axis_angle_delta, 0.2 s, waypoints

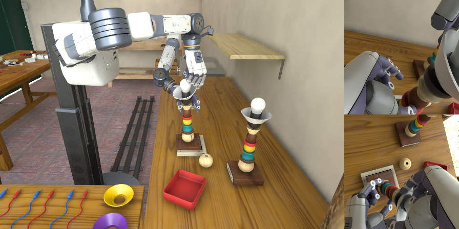R 524 -152 304, -36 34 -87, 64 -58 -50, 32, tips 15 14 124, 15 78 125, 6 44 74, -10 40 65, -22 40 59. L 527 -149 178, 26 -78 -57, -95 -31 0, 32, tips 15 -14 124, 15 -79 126, 6 -44 74, -10 -41 66, -21 -39 59. Base. Camera 576 -1014 588, -13 89 -45, 99 15 1

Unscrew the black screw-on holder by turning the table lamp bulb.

right position: -0.2 -0.1 0.0; rotation: 0.00 0.02 -1.00 30.3; gripper: 3.2; thumb: 0.0 -0.1 0.0; index: -0.1 0.0 0.0; middle: 0.0 0.0 0.0; ring: 0.0 0.0 0.2; little: 0.1 -0.1 0.1
left position: 0.0 -0.1 0.0; gripper: 3.2; thumb: 0.0 0.0 0.0; index: 0.0 0.0 0.0; middle: 0.0 0.0 0.0; ring: 0.0 0.1 -0.1; little: 0.0 0.0 0.0
base: 0.0 0.0 0.0
